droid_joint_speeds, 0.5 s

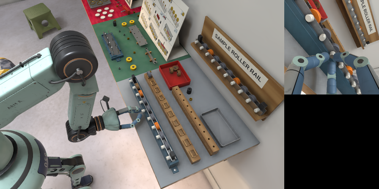R joints -2 58 137 3 -104 61, 476 5 62, 99 -2 -16, 6 -87 49, 11, tips 0 -14 146, 11 6 145, -12 7 145. Torso joints 272. Base. Camera 363 -402 778, 19 55 -81, 92 -39 -5

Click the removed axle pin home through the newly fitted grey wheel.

[0.01, -0.02, -0.05, -0.01, 0.07, -0.01, 1.00, 0.000, 0.015, -0.001, -0.011, -0.008, 0.000, 0.010, -0.005, -0.001, 0.000, 0.000, 0.000, 0.000]
